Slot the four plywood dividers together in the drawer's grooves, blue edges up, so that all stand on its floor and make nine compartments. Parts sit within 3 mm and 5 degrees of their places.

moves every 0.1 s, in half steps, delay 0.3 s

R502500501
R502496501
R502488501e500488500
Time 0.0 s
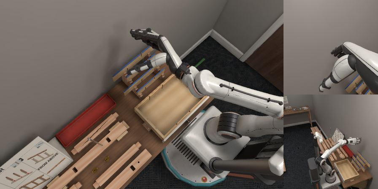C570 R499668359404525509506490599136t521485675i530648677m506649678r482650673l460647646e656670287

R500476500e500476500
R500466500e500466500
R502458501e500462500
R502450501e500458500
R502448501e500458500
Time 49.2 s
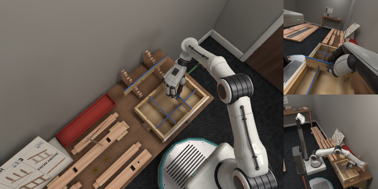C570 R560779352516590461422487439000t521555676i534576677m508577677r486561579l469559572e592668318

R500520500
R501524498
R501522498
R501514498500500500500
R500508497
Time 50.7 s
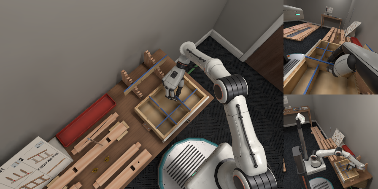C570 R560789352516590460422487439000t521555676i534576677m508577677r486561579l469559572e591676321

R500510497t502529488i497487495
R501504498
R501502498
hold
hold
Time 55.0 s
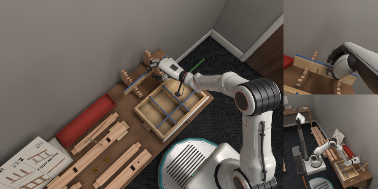C570 R521765382447583518449452571022t521545676i534588678m509588678r486558593l470556585e591641301

hold
hold
R488502506
R480510512
R485520509
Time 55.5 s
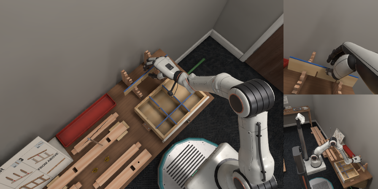C570 R518766384448583521452452573022t521545676i534588678m509588678r486558593l470556585e588641300

R496528502
R501530498
R501526498
R501520498
R501514498
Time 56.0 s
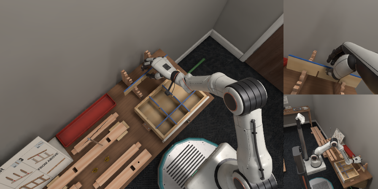C570 R515771386448583521452452573022t521545676i534588678m509588678r486558593l470556585e586645303

R501508498
hold
hold
Rt500502500i500498500m500498500
Rt500504500i500496500m500496500
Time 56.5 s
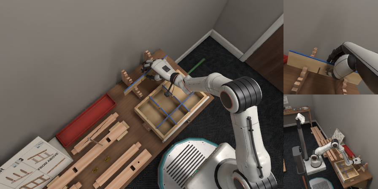C570 R515775386448583521452452573022t521545676i534588678m509588678r486558593l470556585e585649306

Rt500504500i500496500m500496500
Rt500504500i500496500m500496500
Rt500504500i500496500m500496500
Rt500504500i500496500m500496500
Rt500499500i500495500m500495500
Ri500495500m500495500
Rt501507498i499498499m500498499l500500499
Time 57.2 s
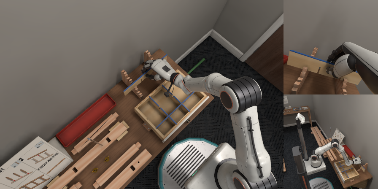C570 R515776386448583521452452573011t521550677i534583678m509582678r486558593l470556585e585649306

Rt502521493i498495497m500495496r500500497l500500497
Rt504532488i497490495m499490494r500500496l501500496
Rt504531488i498487495m499488493r500500496l501501496
R499494502500500500500r500500496l501501496
R499492502498500499500m499487493r500500496l501501497
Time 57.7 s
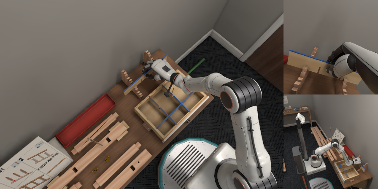C570 R515776386448583521452452573005t521552676i533579677m509578677r486558593l470556583e585649306

R499490502497500498500i497488495r500501496l501501497
R499486502495500493500r500501496l500501497
R499484502493498492500
R497480500489498491500r499501496l500501497
R499478502487498490500
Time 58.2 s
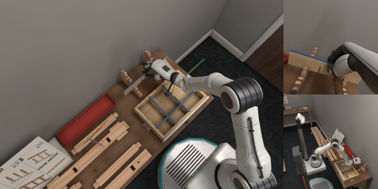C570 R515775386450584519451454574002t521554676i534578677m508578677r486558586l470557577e585648305

R500472500487498487500
R504468498486498486500m500488494r500502498l500501498
R507458495486496486500
R509452492486496486500
R509454492487496487500
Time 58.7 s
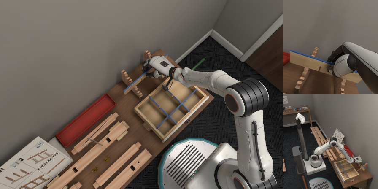C570 R515772386458590508446468577001t521555676i533577677m508578676r486559581l470559574e586643301

R508460493490498490500
R507474495494498495500
hold
hold
Rt503529488m499489495
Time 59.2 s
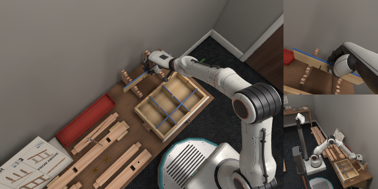C570 R517761384468595496441484579000t521555676i533577677m508577676r486560580l469560572e588635294

hold
hold
R507492491500490500500
R516488482498478499500
R523484477498470499500
R528484474498462499500
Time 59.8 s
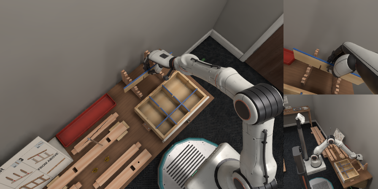C570 R518760383469595495440485579000t521555676i533577677m508577676r486560580l469560572e589635294

R529486470498456499500
R532488469497452498500
R529492470496448499500
R528496471497448500500
R527500473497448500500
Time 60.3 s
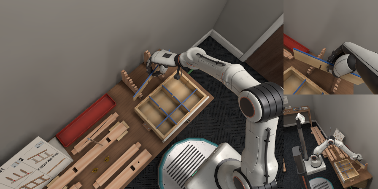C570 R524757377473595486419486557000t521555676i533577677m508577676r486560580l469560572e593635296

R524500476497450500500
R521504476497450500500
R520508475498450499500
R519510476498450499500
R516508480497450500500
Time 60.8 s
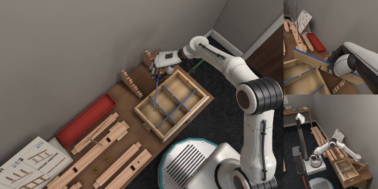C570 R531756369484595475402487514000t521555676i533577677m508577676r486560580l469560572e595642303

R515506481496448499500
R515506481496448499500
R513506480497450500500
R512504479498450499500t502529488m500489495
R511502480498450499500
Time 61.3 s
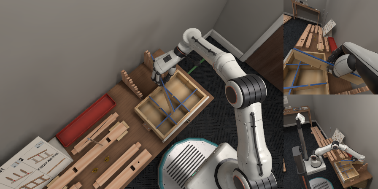C570 R537759363498595470407488466000t521555676i533577677m508577676r486560580l469560572e591653311

R509502482497450500500
R510502485497450500500
R508502483498450499500
R509502482498448499500
R509500482498448499500
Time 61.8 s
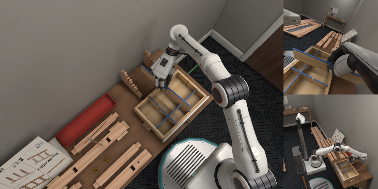C570 R541760358512595472432488428000t521555676i533577677m509577676r486560580l469560572e583664314

R509500482498450499500
R509500482498450499500
R509502482498448499500
R509502482498448499500
R509504482498450499500
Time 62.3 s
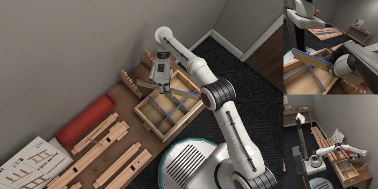C570 R544761355525595482478487403000t521556676i533577677m509577676r486560580l469560572e573670312

R509506482498450499500
R511508483500450500500
R511512483500452500500
R510516485500456500500
R508520486498460499500
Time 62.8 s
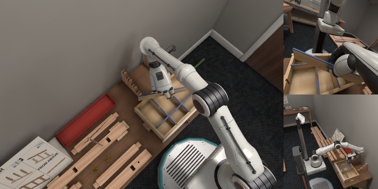C570 R547762352530595493521486403000t521556676i533577677m509577676r486560580l469560572e566667307

R506522489500468500500
R506524489500474500500
R505522491500480500500
R502520494500486500500
R502512497
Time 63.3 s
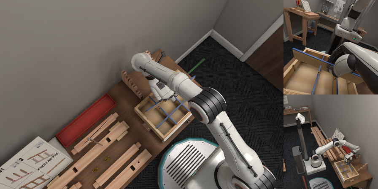C570 R549768349531595505556486418000t521556675i533577677m509577676r486560580l469560572e561661300

hold
hold
hold
hold
R500500500500500503500
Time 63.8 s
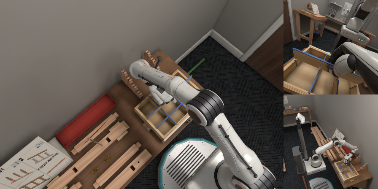C570 R549773348531595508565485425000t521556675i533577677m509577676r486560580l469560572e559661299

R497504500502502504500
R497504500501502506500
R498504499
R500502500500500503500
hold
hold
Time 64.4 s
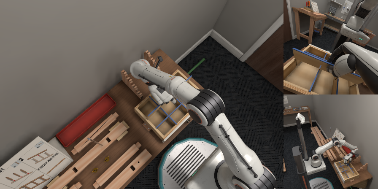C570 R548774348528596508564488425000t521556675i533577677m509577676r486560580l469560572e560660299

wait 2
R501500498
R502504497
R504506498
R503506500
R502506501
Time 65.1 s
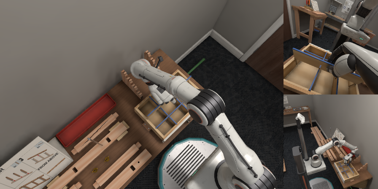C570 R548774349527596508565488424000t521556675i533577677m509577676r486560580l469560572e560660299

R503506500
R503510500
R501512498501500498500
R500508497
R498504496503500500500
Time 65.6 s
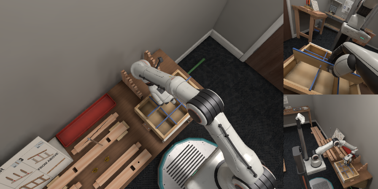C570 R549777349527596508565488424000t521556675i533577677m509577676r486560580l469560572e560662299

hold
Rt501529488i498490496m499489495
hold
hold
hold
